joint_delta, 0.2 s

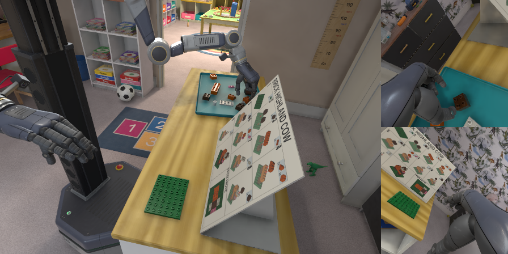R joints 107 87 -147 125 -76 -22 130, 346 -276 967, 43 8 -90, 85 30 43, 96, tips 15 -12 123, 21 106 124, 4 106 125, -13 107 122, -28 104 102. L joints 27 29 11 67 23 -70 -51, 544 412 859, 1 0 -100, -98 17 -1, 28, tips 15 -17 124, 16 -76 125, 6 -43 75, -10 -40 66, -21 -39 60. Torso joints 668. Base. Camera 717 -455 1311, -35 71 -61, 88 48 6

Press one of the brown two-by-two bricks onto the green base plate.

R499500500500501500500500i500500500r500500500 L507414514620494479536499t500500500i500500500m500500500r500500500l500500500 B500500500
